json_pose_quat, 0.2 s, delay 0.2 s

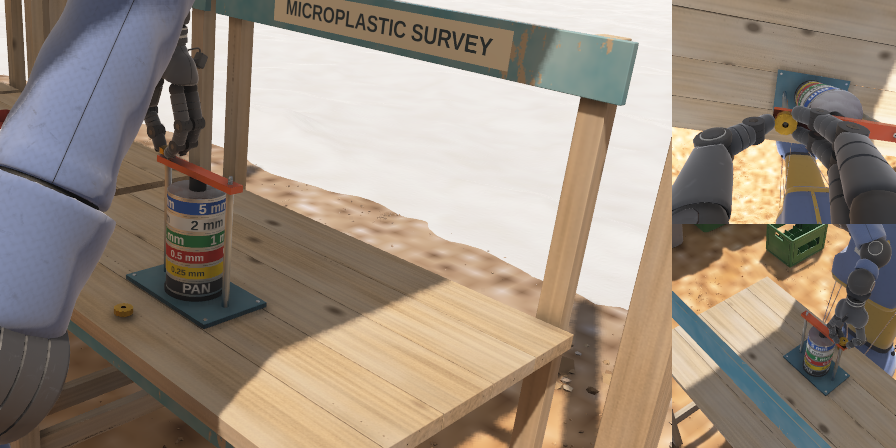R 672 236 260, 0 0 -100, 2 -100 0, 21, tips 0 -23 176, 15 19 178, -15 22 178. Base. Camera -196 -837 652, 74 58 -36, 64 -76 9
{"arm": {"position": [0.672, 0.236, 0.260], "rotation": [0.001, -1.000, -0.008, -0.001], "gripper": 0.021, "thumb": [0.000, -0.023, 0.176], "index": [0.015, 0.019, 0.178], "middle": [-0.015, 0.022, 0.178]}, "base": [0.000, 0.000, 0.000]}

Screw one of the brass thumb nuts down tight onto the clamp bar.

{"arm": {"position": [0.673, 0.235, 0.260], "rotation": [0.002, -0.902, 0.431, 0.001], "gripper": 0.007, "thumb": [0.000, -0.012, 0.173], "index": [0.015, 0.011, 0.175], "middle": [-0.015, 0.012, 0.175]}}
